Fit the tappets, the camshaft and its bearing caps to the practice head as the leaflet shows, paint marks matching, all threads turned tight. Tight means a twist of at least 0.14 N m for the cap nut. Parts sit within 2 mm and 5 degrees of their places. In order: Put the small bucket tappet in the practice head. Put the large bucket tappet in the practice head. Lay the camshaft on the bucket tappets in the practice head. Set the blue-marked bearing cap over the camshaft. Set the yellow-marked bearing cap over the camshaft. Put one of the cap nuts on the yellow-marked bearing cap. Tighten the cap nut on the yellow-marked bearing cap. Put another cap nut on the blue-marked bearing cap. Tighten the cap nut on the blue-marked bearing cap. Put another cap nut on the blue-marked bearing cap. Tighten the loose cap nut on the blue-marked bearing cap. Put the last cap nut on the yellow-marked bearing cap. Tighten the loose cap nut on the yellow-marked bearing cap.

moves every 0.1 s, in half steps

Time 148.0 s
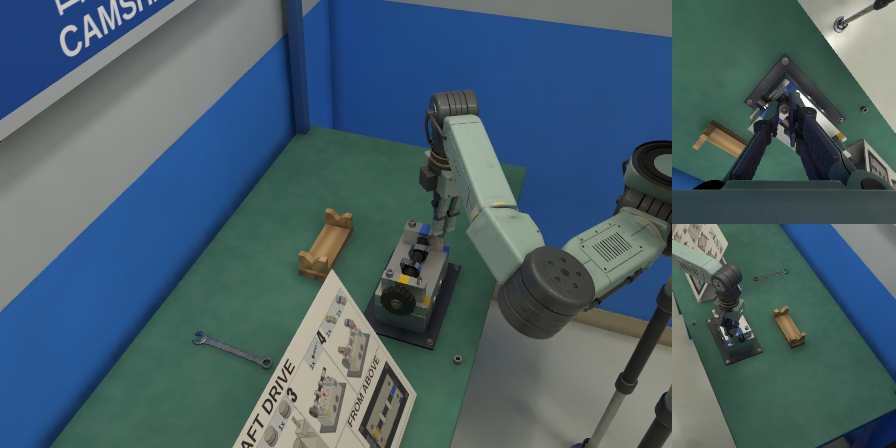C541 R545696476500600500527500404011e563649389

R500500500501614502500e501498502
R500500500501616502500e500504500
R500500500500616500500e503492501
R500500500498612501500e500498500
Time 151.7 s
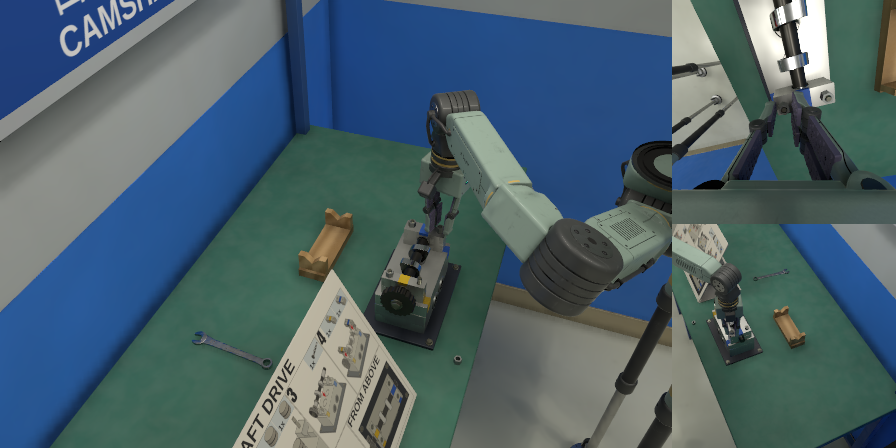C541 R545696476500600500416500554019e569636389

R500500500500454500500e500500500
R500500500500482500500
R500500500500498500500
hold
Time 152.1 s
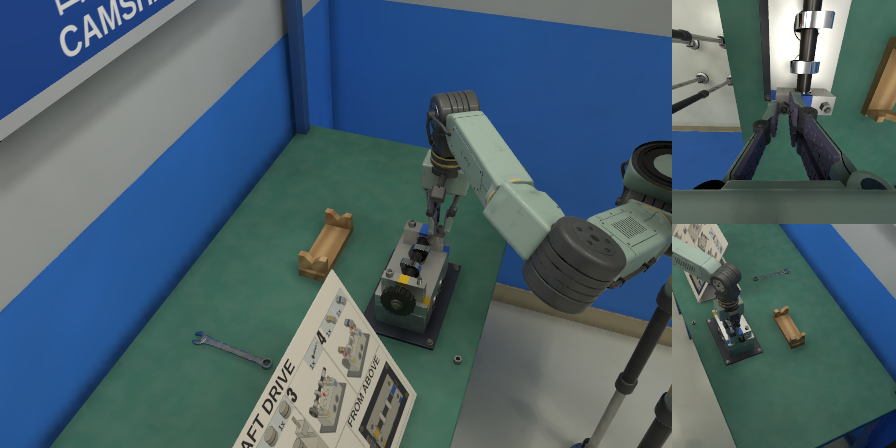C541 R545696476500600500406500535013e569636388

hold
R500500500500548500500
R502500499500596500500
R502500499500616500500
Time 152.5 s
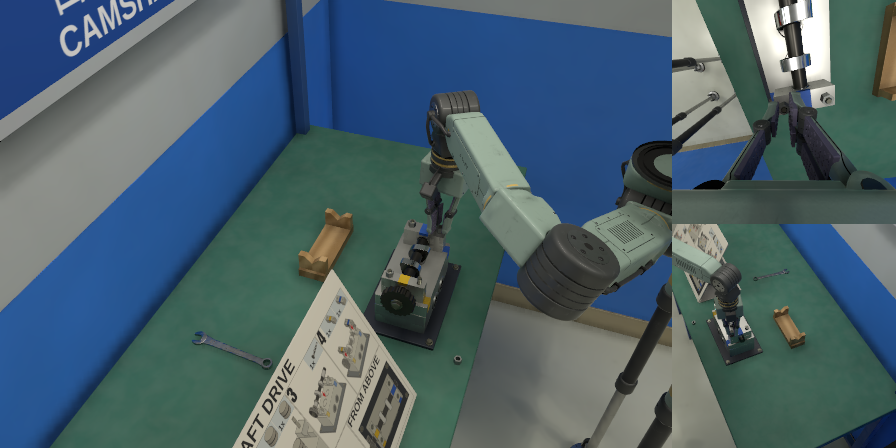C541 R545696476500600500424499564012e567640388

R502500499500616500500e477556501
R500500500500616500500
R500500500500618500500e491522501
R500500500500618500500e497508499
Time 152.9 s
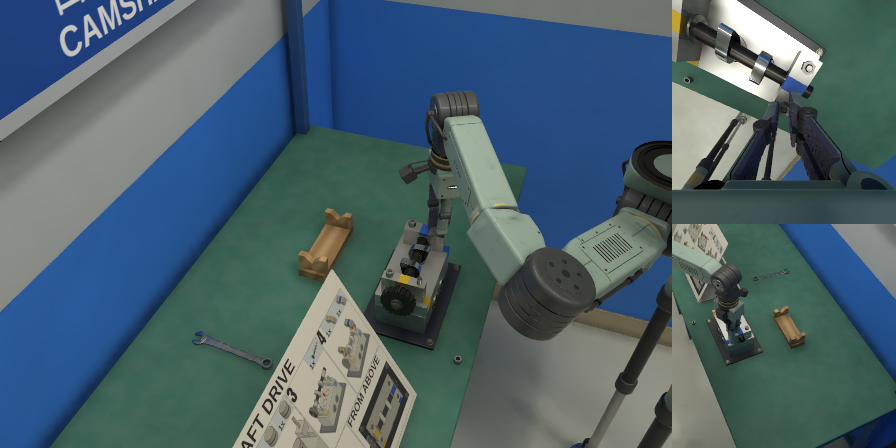C541 R545696476500600500499500600012e564649388

R502500499498616501500e502496499
R499500498498618501500e498504501
R499500498500616500500e500502500
R499500498500616500500e498504501
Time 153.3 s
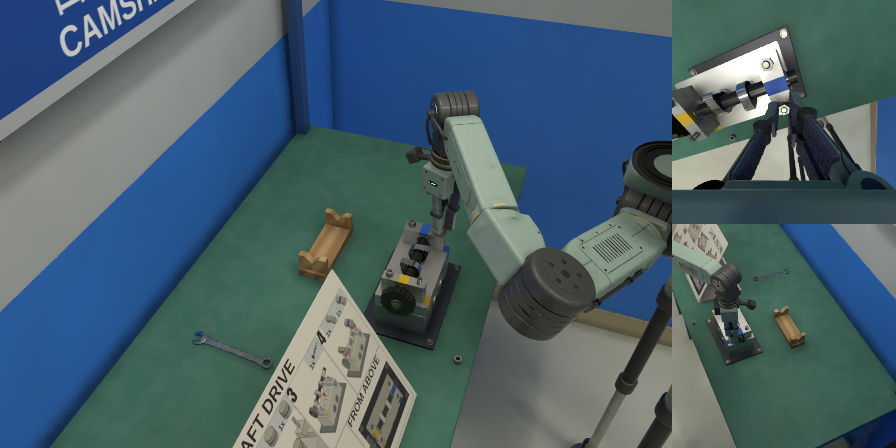C541 R545696476500600501574500567012e563650388

R500500500498618501500e500496500
R500500500498618501500e498500501
R499500498500618500500e503496501
R499500498500618500500e502500499
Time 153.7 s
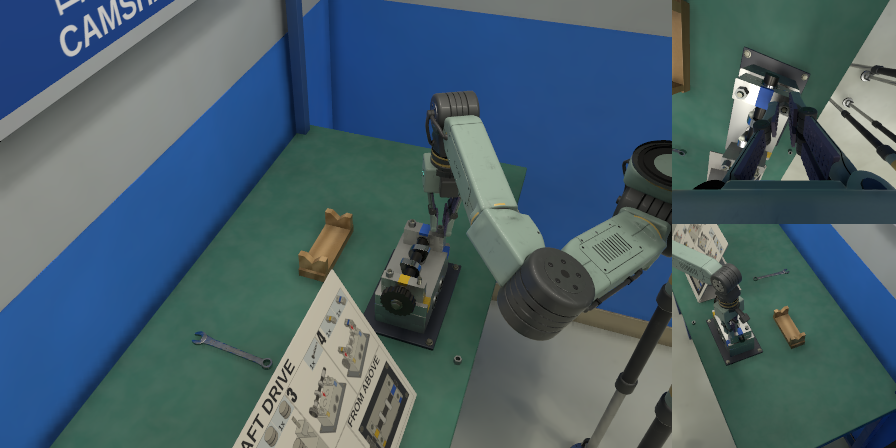C541 R545696476500600501599500487012e564649388

R500500500498616501500e497504502
R500500500498618501500e497502502
R500500500500616500500e498502501
R500500500500616500500e502496499
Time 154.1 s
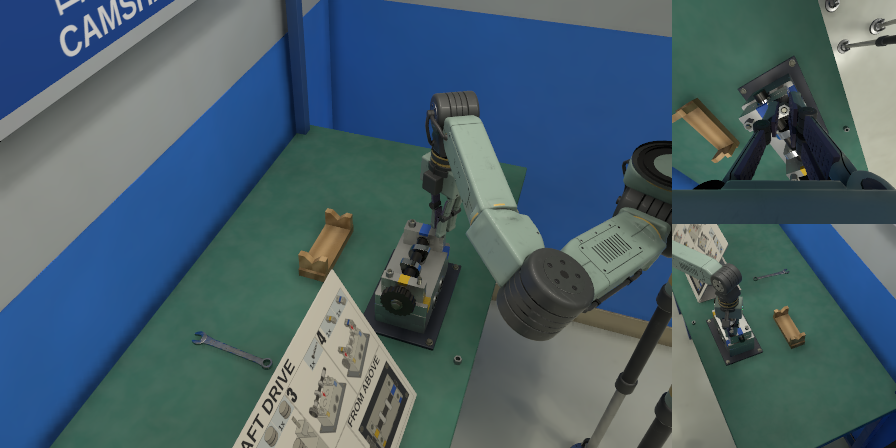C541 R545696476500600500555500417012e563650389

R500500500500614500500e500500500
R500500500498618501500e502494499
R500500500498618501500e498500501
R500500500500616500500e502496499
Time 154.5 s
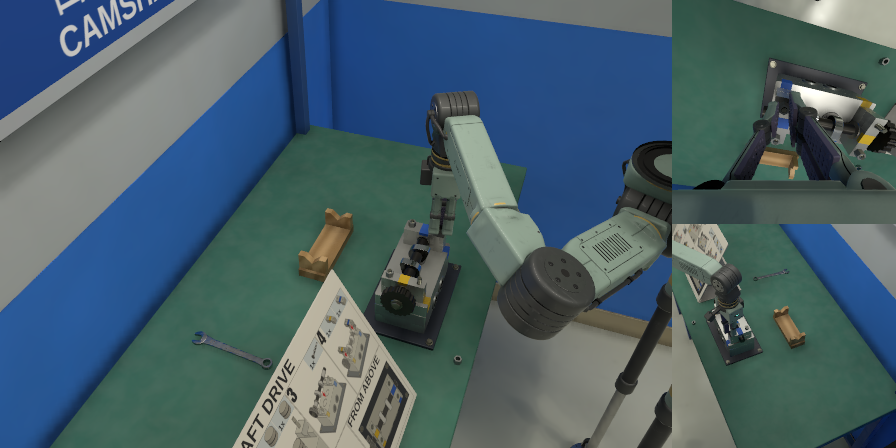C541 R545696476500600500474500403012e563650389

R500500500500614500500
R500500500500596500500
R500500500500572500510e492522503
R500500500500538500507
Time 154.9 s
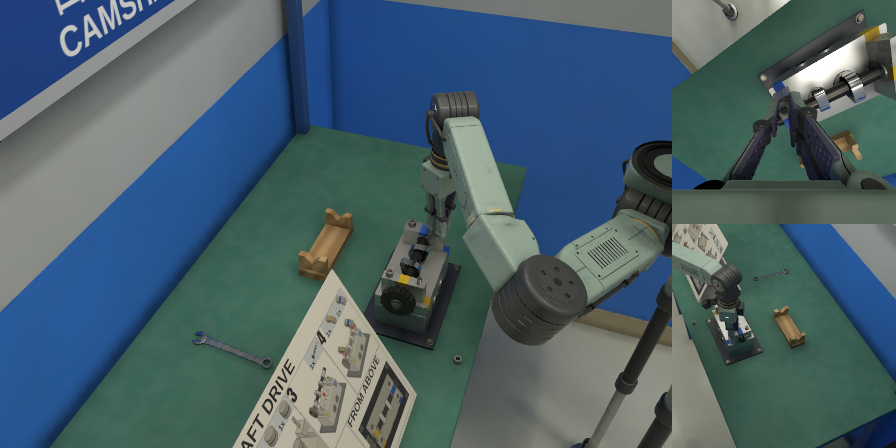C541 R545696476500600500418500442013e562653389

R500500500500514500500
hold
hold
hold
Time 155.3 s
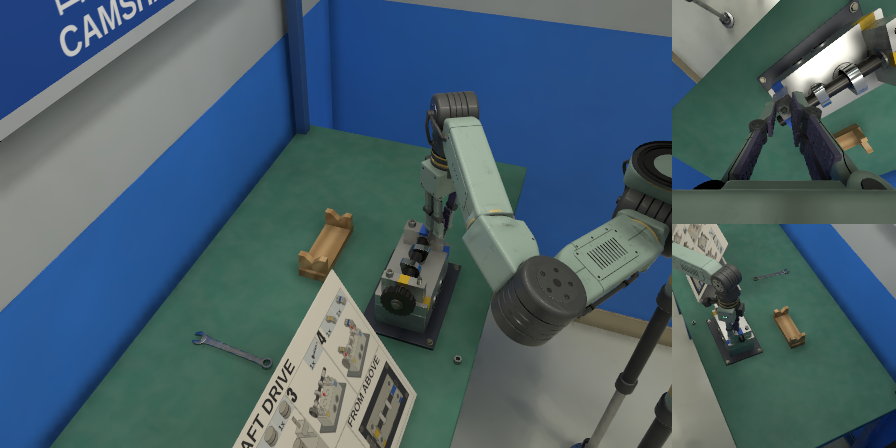C541 R545696476500600500415500447019e562654389

R500500500500452500500
R500500500500406500500
R500500500500386500500
R500500500500386500500
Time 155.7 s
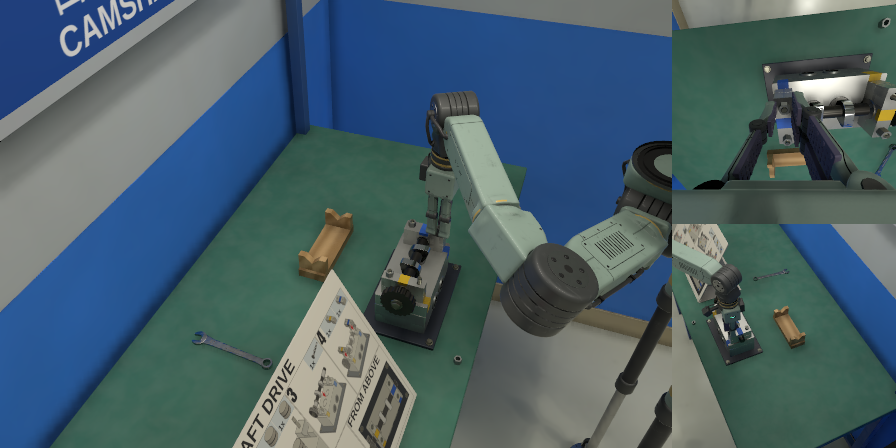C541 R545696476500600500464500407019e564648389

R500500500500386500500
R500500500501384502500e525446498
R500500500503386501500e515472497
R499500498502386499500e509486499
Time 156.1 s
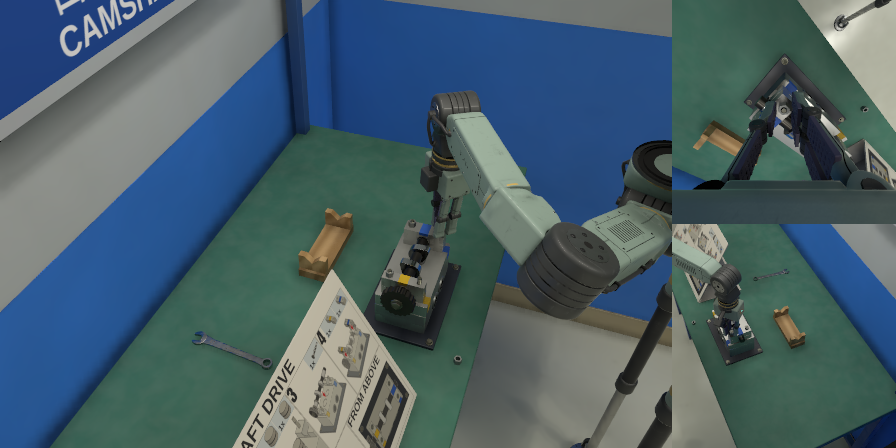C541 R545696476500600500545501411019e568639388

R499500498502386499500e500502500
R500500500500384500500e503494501
R501500502500384500500e497506499
R500500500500386500500e503494501
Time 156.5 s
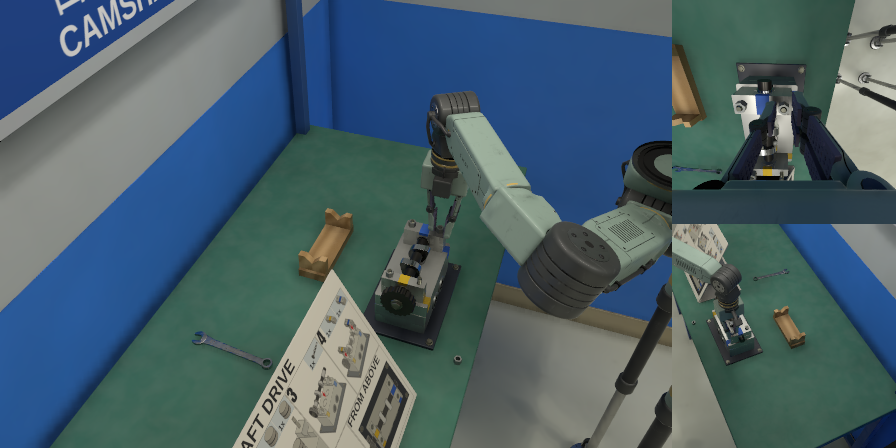C541 R545696476500600500597500475019e568638389

R500500500500386500500e499502498
R501500497500388500500e501502497
R500500500502386499500e499506498
R500500500500386500500e501496502
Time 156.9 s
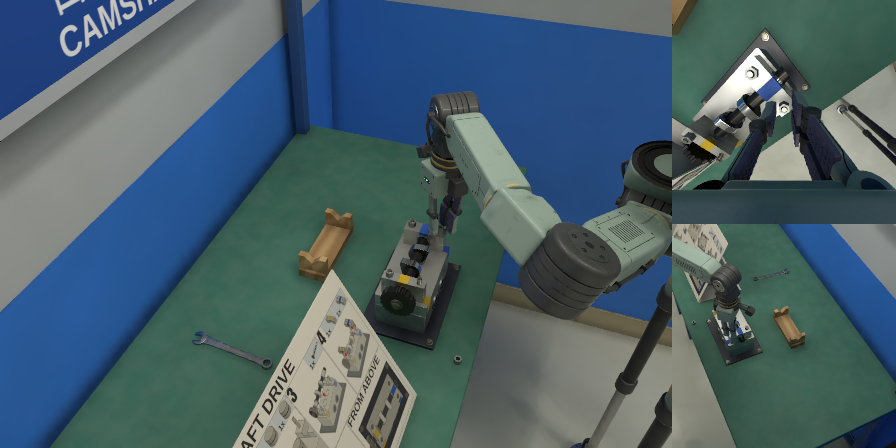C541 R545696476500600500584500555019e568638388

R500500500500384500500e500498500
R500500500500386500500e497506499
R500500500500386500500e500500500
R500500500500384500500e500500500
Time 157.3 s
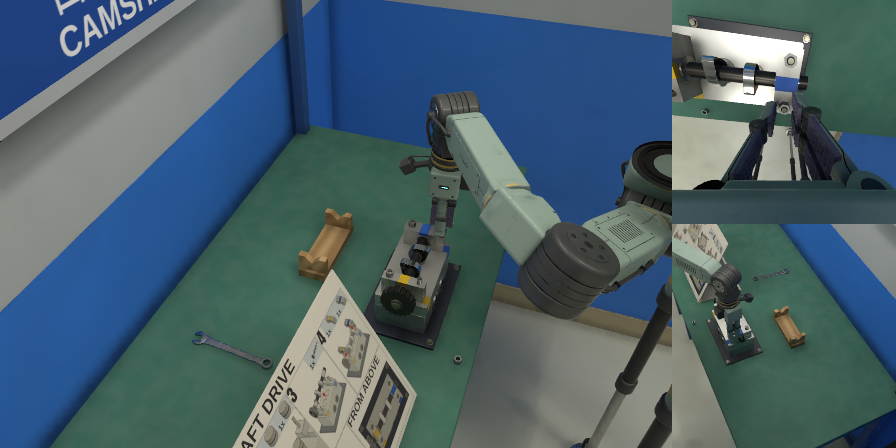C541 R545696476500600500516500599019e568638388

R500500500500382500500e503494498
R500500500502384499500e499504498
R500500500500384500500e501500497
R500500500500388500500e497506499
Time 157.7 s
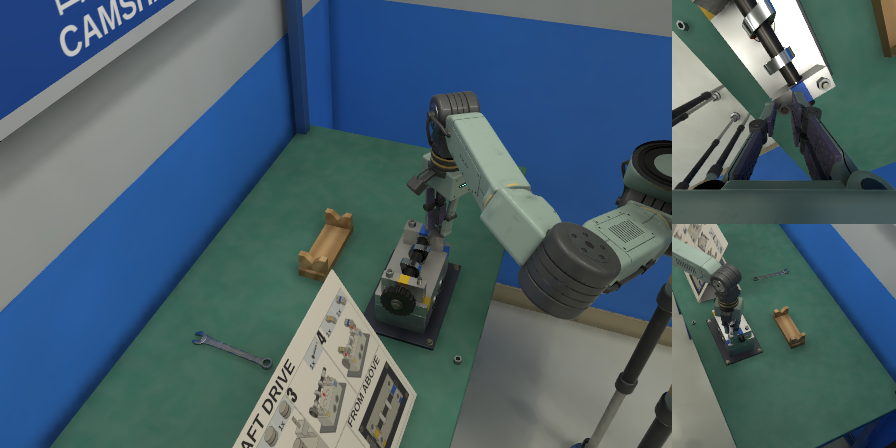C541 R545696476500600500436500577019e568638388

R500500500500404500500e501496502
R500500500500422500481
R500500500500454500500
R501500502500484500500
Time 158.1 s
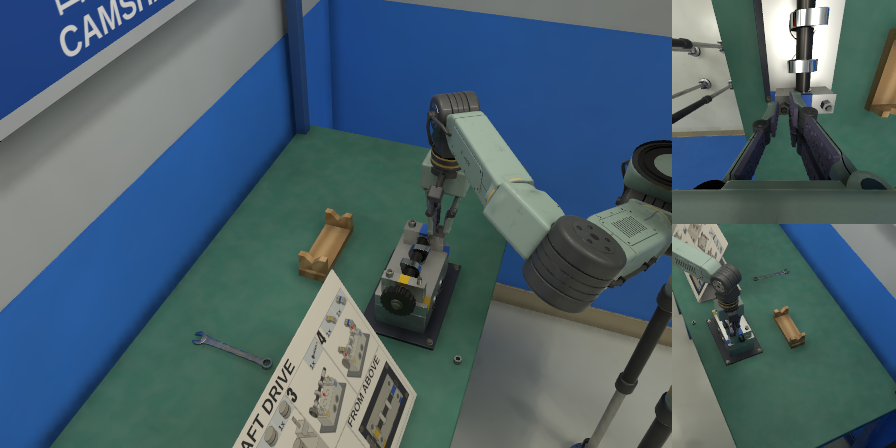C541 R545696476499600500408499540013e569636389

hold
hold
hold
R500500500500548500500
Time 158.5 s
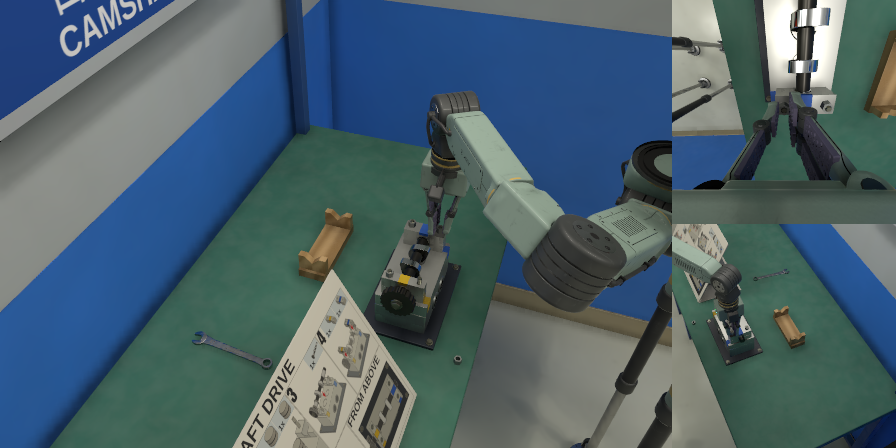C541 R545696476499600500410499543012e569636389

R502500499500596500500
R502500499500616500500e478558495
R502500499500616500500
R502500499499614498500
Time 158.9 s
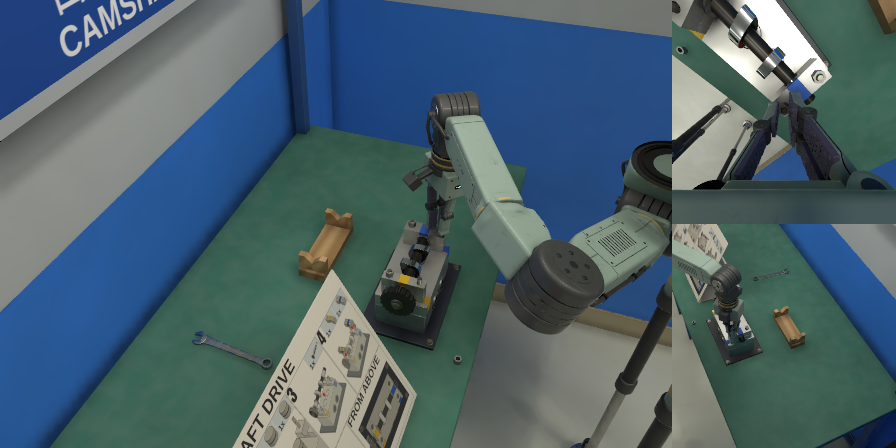C541 R545696476499600500471499596012e565646388

R500500500499614498500e488526503
R500500500500614500500e496514501
R502500499500616500500e502500499
R502500499500616500500e502500499
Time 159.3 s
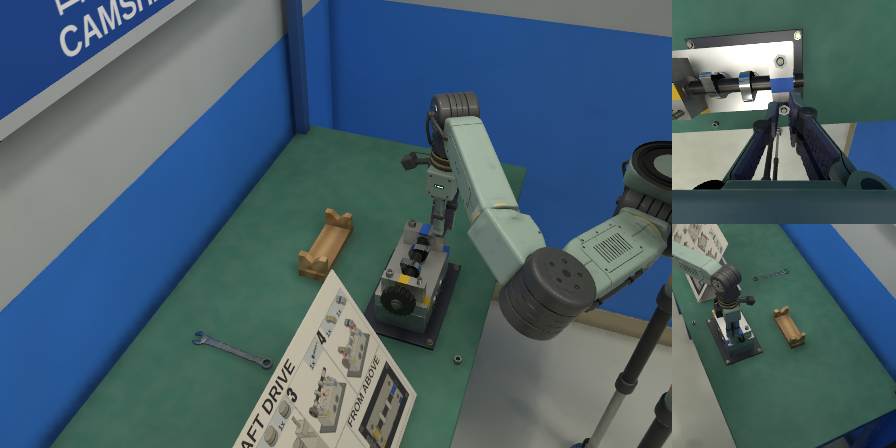C541 R545696476499600500553500585012e564649388

R499500498500614500500e498506501
R499500498500616500500e498504501
R500500500498614501500e498500501
R500500500498614501500e501492502
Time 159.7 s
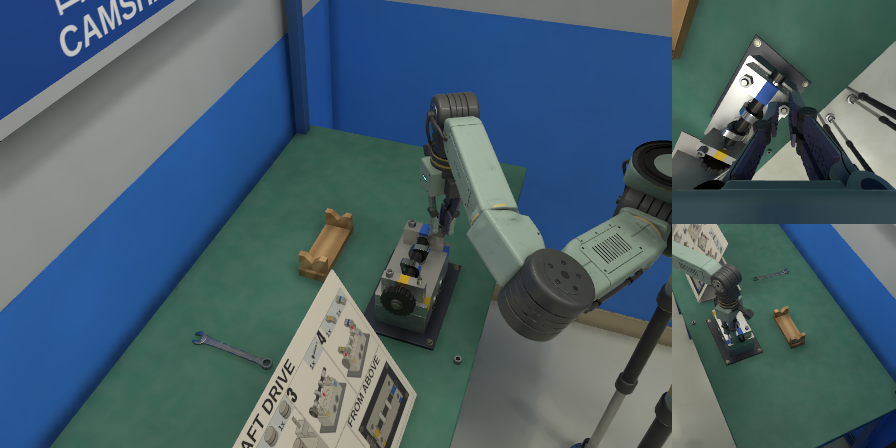C541 R545696476499600500598500517012e563650388

R500500500498618501500
R500500500500616500500e500500500
R500500500500616500500e500500500
R500500500498614501500e503490501
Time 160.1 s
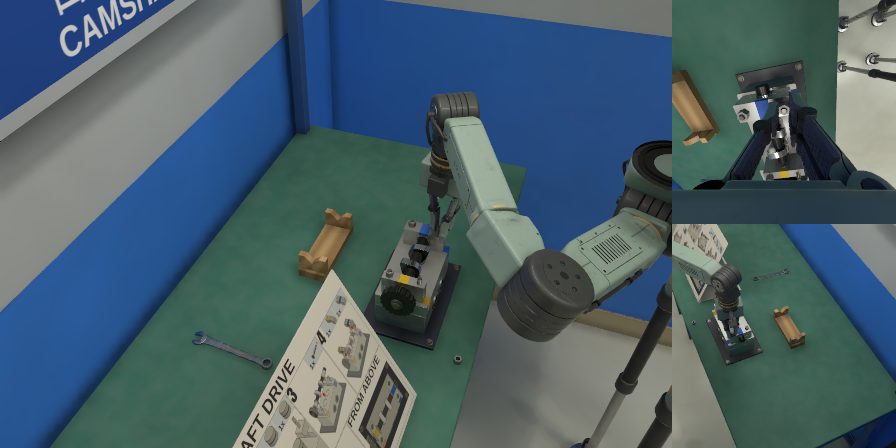C541 R545696476500600501578501437012e563650389

R500500500498614501500e498502501
R500500500500616500500e503492501
R500500500500614500500e498502501
R500500500500616500500e500500500
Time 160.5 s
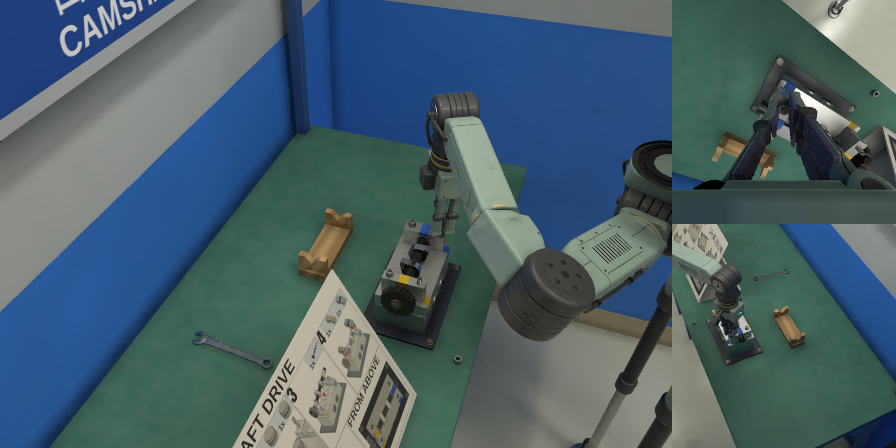C541 R545696476500600500505500400012e563650389

R500500500500618500500e498504501
R500500500498616501500e503490501
R500500500498612501500e500498500
R500500500500594500500
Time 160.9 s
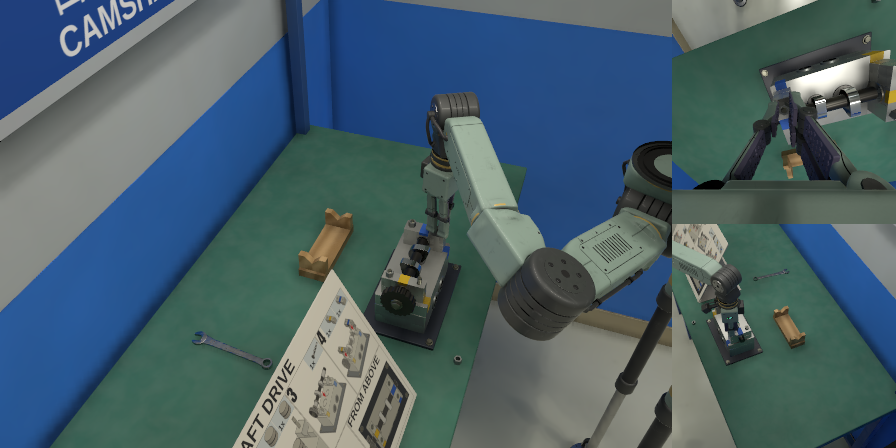C541 R545696476500600500431500428012e563650389

R500500500500570500510
R501500502500540500507
hold
hold
